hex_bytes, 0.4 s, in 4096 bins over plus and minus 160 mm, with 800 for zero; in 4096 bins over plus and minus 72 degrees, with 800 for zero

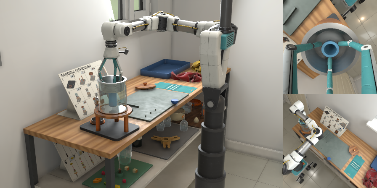R -157 578 1861, 0 100 0, -21 0 -98, 59, tips 0 -35 199, 31 18 199, -32 18 199. Base. Camera 846, 0 32 95, 100 1 0

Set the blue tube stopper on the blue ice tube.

9525D35BE800800800A798007EF806800800800800800800800800800
